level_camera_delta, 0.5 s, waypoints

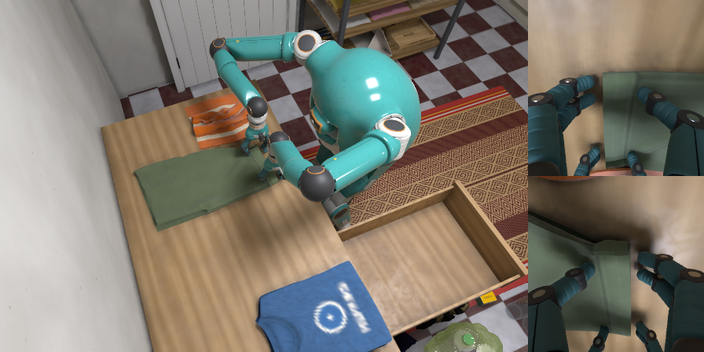R -61 1278 866, -6 99 -9, 90 9 43, 50, tips 0 -34 145, 12 33 146, -12 33 147. L 2 1279 743, -9 100 1, -90 -7 -44, 49, tips 0 34 145, 12 -33 146, -12 -32 146. Base. Camera 2103, -2 86 50, 100 2 0

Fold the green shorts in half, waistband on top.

R500506500500500500501t500500500i500500501m500500500 L500506500500500500501t500500500i500500500m500499500 B500500500
